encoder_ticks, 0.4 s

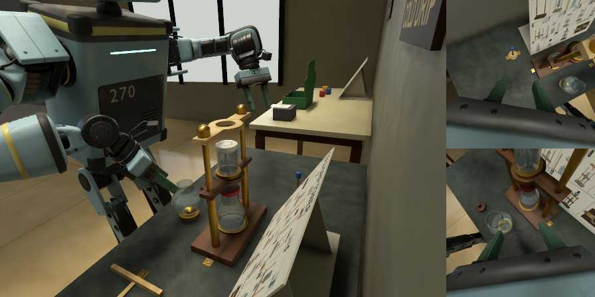R joints 53 65 -63 140 -127 55 11, 339 -158 204, 30 52 -80, 87 -50 1, 74. L joints 111 60 -95 127 -103 67 34, 447 206 322, 36 -23 -90, -59 -81 -3, 51. Torso joints 482. Base. Camera 760 -548 519, -49 78 -39, 86 50 -7
2652,2789,1329,3638,604,2672,2176,74,3308,2732,971,3495,872,2815,2434,51,482,0,0,2048

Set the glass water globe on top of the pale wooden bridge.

2665,2699,1266,3617,650,2700,2017,74,3228,2826,949,3571,657,2776,2655,51,483,0,0,2048
